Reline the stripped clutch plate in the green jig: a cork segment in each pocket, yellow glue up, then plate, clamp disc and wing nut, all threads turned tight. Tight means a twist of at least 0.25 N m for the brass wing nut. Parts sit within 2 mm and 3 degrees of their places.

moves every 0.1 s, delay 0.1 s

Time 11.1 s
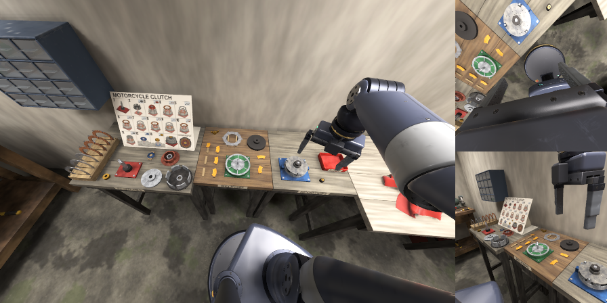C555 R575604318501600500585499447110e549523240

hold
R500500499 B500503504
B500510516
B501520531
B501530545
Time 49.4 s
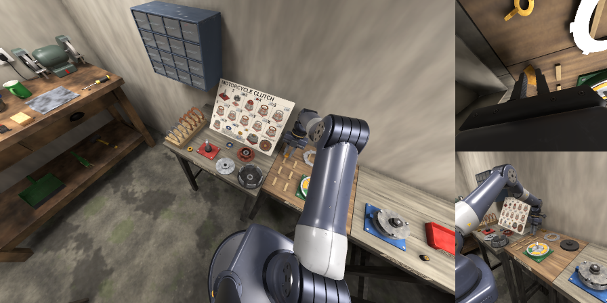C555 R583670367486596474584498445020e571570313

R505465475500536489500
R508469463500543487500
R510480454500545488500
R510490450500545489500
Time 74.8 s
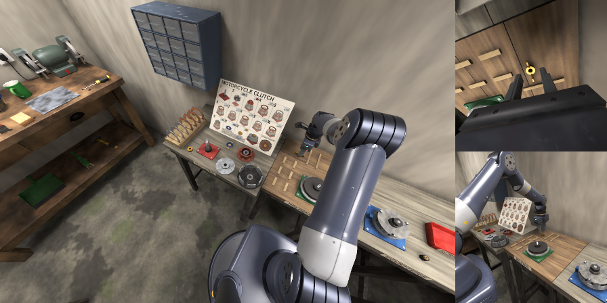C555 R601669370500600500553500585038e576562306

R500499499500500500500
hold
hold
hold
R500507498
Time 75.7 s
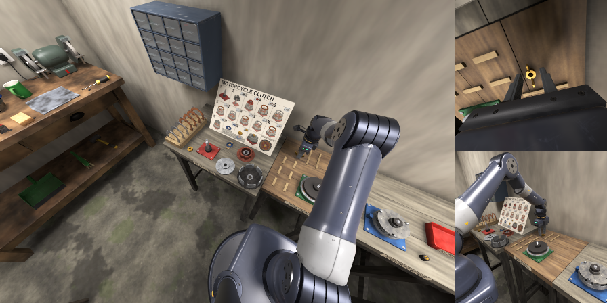C555 R601676370500600500553500585038e576565308

R500503499
hold
R500500499500499500472
hold
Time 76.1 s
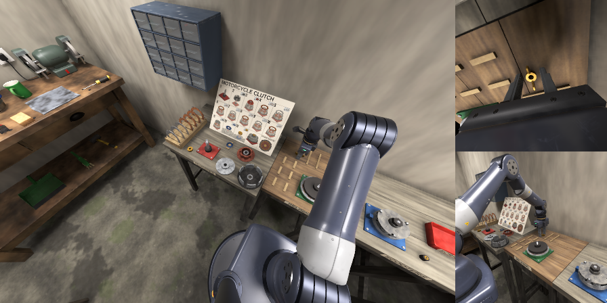C555 R601677370500600499553500585037e576566308

R500499499
hold
hold
hold
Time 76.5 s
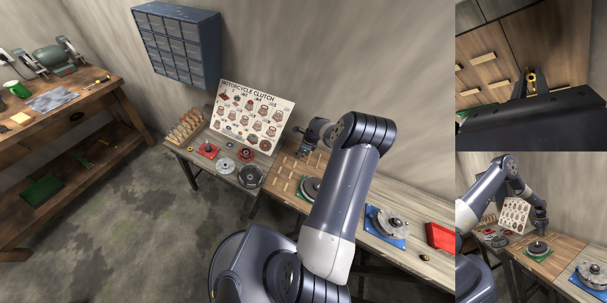C555 R601677370500600499552500585020e576566308

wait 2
R500489498
R500478496501501500500
R501464488500507500500
R501456479500513500500
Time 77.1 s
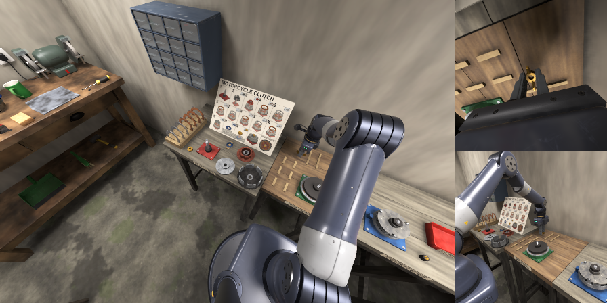C555 R601668368500600500556500583020e575560304

R502459465500517500500
R503472453499519500500
R503484446499521500500
R503493443500521500500
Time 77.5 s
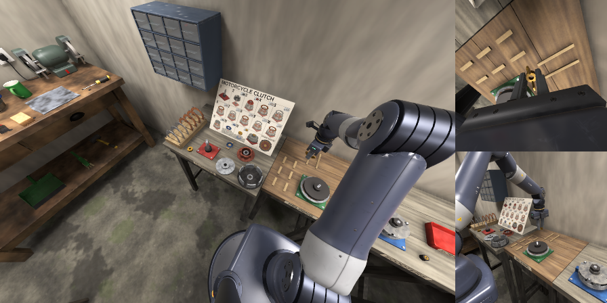C555 R602655350501600500577499564020e573544289

R503498441500521501500
R503499444499520501500
R502500452499517500500
R501501462499513500500
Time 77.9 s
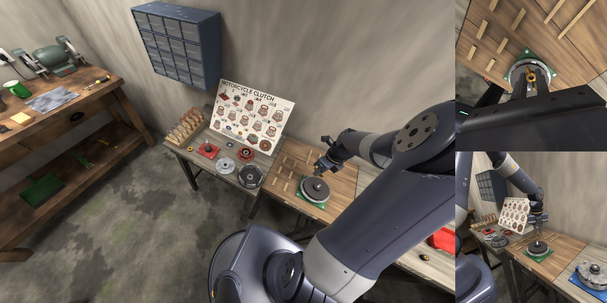C555 R603655326500600500593500538020e572535276

R501502475499508500500
R501502486500504500500
R501502493
R500501496
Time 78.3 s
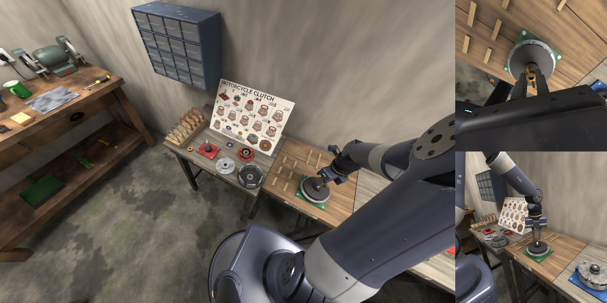C555 R604656318500600500595500530020e572534272

hold
hold
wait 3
R500501500
R500502500
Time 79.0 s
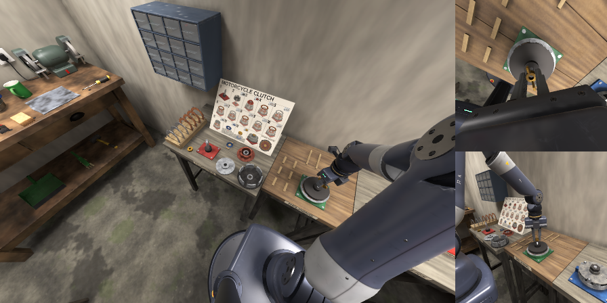C555 R604656318500600500595500531020e572534273

R500504500
R500505500
R500505499
R500505499
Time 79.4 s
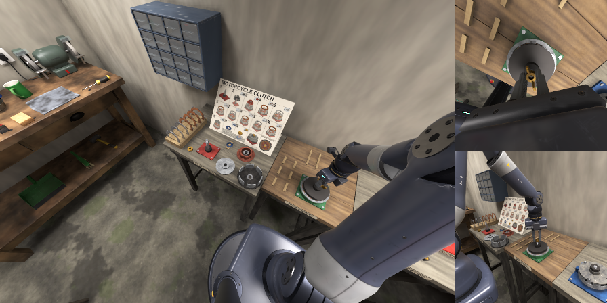C555 R604658318500600500595500531020e573535274

R500504499
R500504499
R500503499
R500502500
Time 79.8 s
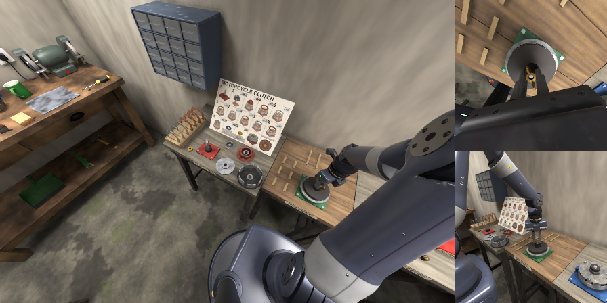C555 R603660318500600500595500531020e574536275

R500501499
R500500499500503500500
R500500499499518500500
R500500499499534500500
